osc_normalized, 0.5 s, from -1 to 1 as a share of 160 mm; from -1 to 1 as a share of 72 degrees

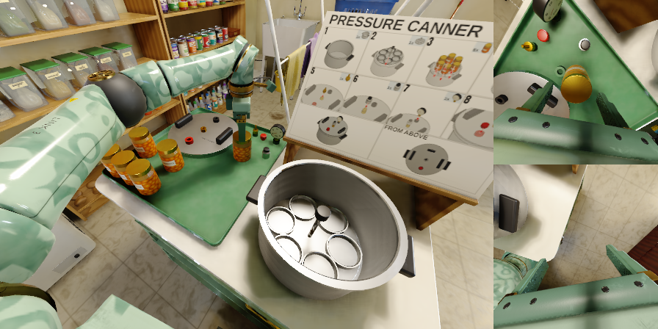R 366 -369 200, 0 1 -100, 42 -91 -1, 110. L 648 216 123, 0 0 -100, -94 -35 0, 82. Base. Head 21 46. Camera 186 28 473, 65 24 -72, 35 -94 0

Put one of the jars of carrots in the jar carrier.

[0.000, 0.000, 0.000, 0.000, 0.000, 0.000, -1.00, -0.013, 0.006, -0.167, -0.006, -0.001, 0.007, -0.50, 0.000, 0.000, 0.000, 0.000, 0.000]
